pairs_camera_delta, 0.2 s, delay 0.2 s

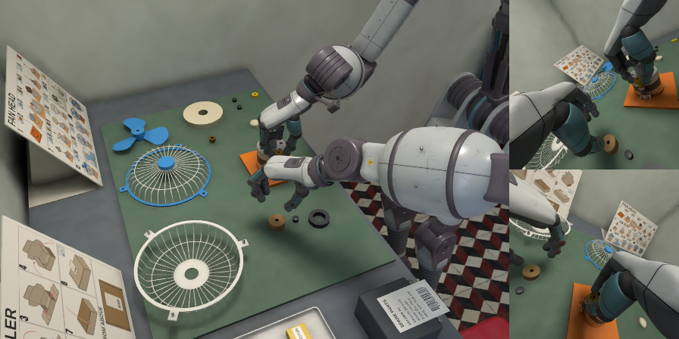R 62 -49 1136, 2 74 67, -100 4 0, 8, tips 21 37 153, 24 76 154, 9 54 83. L 51 68 1016, -17 66 73, 89 42 -17, 44, tips 21 -26 153, 34 -90 154, 9 -90 154. Base. Camera 844, -2 -73 -68

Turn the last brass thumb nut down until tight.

R: position x=+0 y=+0 z=+0 rotation rx=-0.7 ry=-20.0 rz=-18.6 grip=+4 thumb thumb_x=+0 thumb_y=-4 thumb_z=+0 index index_x=+0 index_y=+4 index_z=+0 middle middle_x=+0 middle_y=+0 middle_z=+1 | L: position x=+0 y=+0 z=+0 grip=-1 thumb thumb_x=+0 thumb_y=+0 thumb_z=+0 middle middle_x=+0 middle_y=+0 middle_z=+0 | base forward=+0 left=+0 turn_left=+0.0
